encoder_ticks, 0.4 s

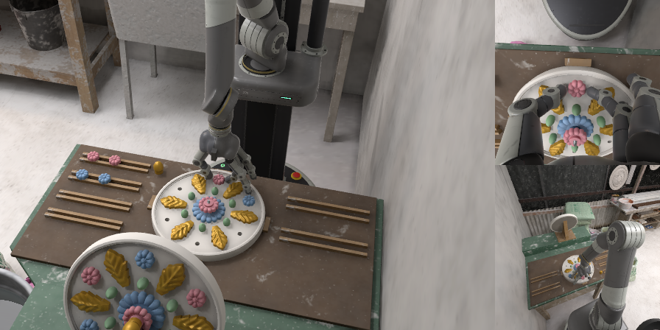R joints 35 22 26 138 -30 28 -83, 408 -68 824, 0 0 -100, 6 100 0, 35, tips 0 -32 175, 30 96 176, 0 27 178, -30 94 176. Torso joints 714. Camera 1484 138 1959, -70 -8 -70, -16 99 4
2447,2298,2339,3617,1703,2361,1104,35,0,-32,175,30,96,176,0,27,178,-30,94,176,714

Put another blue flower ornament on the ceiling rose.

2503,2248,2383,3605,1751,2430,1029,40,0,-33,175,30,117,163,0,31,178,-30,116,164,714
